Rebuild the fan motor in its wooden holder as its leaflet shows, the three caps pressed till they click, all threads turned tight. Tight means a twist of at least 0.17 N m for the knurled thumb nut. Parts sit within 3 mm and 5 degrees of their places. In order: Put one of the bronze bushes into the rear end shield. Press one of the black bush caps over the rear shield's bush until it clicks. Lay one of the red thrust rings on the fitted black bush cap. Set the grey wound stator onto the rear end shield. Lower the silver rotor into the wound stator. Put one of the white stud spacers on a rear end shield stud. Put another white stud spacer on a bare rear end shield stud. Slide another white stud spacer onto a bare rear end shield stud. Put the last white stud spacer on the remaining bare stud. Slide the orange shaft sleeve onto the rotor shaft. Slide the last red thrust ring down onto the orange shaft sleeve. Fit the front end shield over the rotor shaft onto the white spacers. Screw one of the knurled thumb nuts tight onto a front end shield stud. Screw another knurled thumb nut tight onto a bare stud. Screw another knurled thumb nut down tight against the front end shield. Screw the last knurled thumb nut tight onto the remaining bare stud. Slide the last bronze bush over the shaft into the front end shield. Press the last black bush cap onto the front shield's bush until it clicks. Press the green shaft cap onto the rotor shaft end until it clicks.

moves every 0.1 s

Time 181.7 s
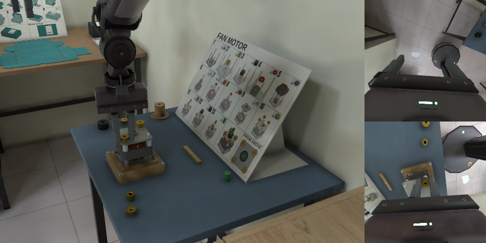C526 R467608445500600500402500482021e490504385 L372559564500600500565500424110e310469527

R500501500501552500500
R501501500501553500500
R501501500500553500500e500506499 Le502499500
R501501500500552499500
R502501499500552499500
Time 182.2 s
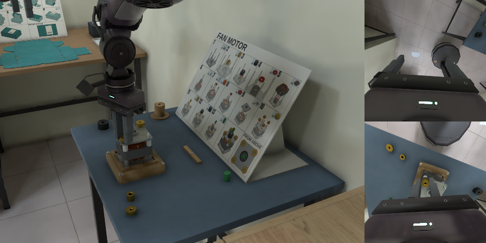C526 R466608445500600499430500572021e490508383 L372559564500600500565500424110e310469527

R502501499501553500500
R502501499501553499500e500504499
R502501499500553499500
R502501498500553500500
R502501498500553500500
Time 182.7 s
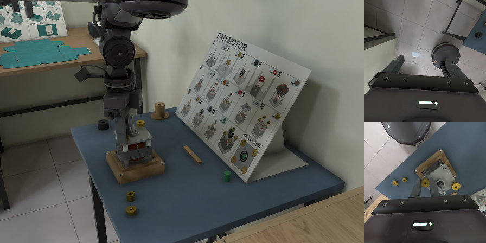C526 R466608446500600500522500598021e490512381 L372559564500600500565500424110e310469527

R502501498500553499500
R502501498500553499500e500506499
R502501497500553500500
R502501497500553500500e500496503
R502501497500552500500
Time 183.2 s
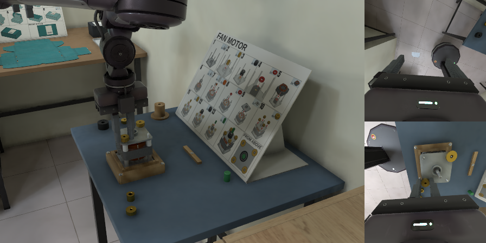C526 R466608446500600500594500535021e490514381 L372559564500600500565500424110e310469527

R501501497500552500500e500501501
R501501497500553500500
R501501497499553500500
R500501497499553500500
R500501497500549500510e500503499
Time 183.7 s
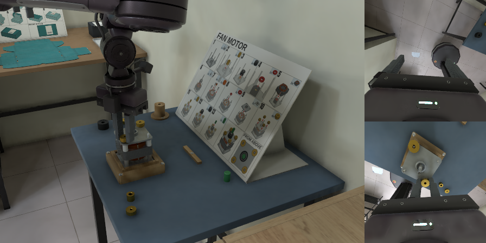C526 R467608446500600500586500449021e490516380 L372559564500600500565500424110e310469527

R500501497500530500506
R500501497500511500500
hold
hold
hold
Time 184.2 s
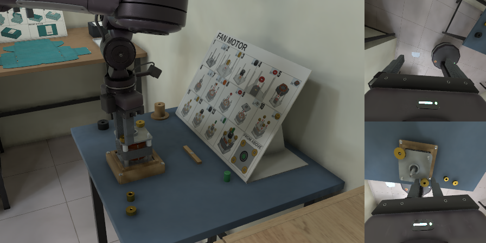C526 R467609445500600500562500421027e490516380 L372559564500600500565500424110e310469527

hold
hold
R500499499500477500500
R500499499500455500500e501487507
R499499499500447500500
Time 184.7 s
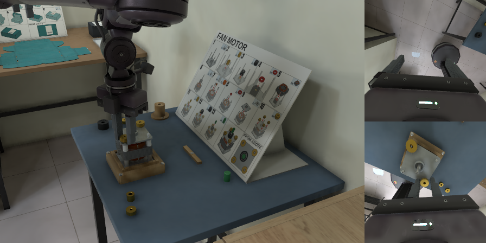C526 R467608446500600500589500455027e490514381 L372559564500600500565500424110e310469527

R499499499500447500500e501489505
R499500499500447500500
R500500499500446500500
R500500498500446500500e501494504
R500499498500447500500
